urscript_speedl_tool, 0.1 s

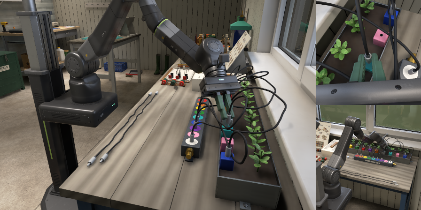R 205 301 628, 16 71 -69, -98 0 -22, 11. Base. Camera 1278, 0 39 92, 100 1 0

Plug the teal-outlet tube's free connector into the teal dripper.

speedl(in_tool([-0.025, 0.000, 0.017, 0.00, 0.00, 0.00]), a=5)
rq_move(255)
set_base([0.000, 0.000, 0.00])
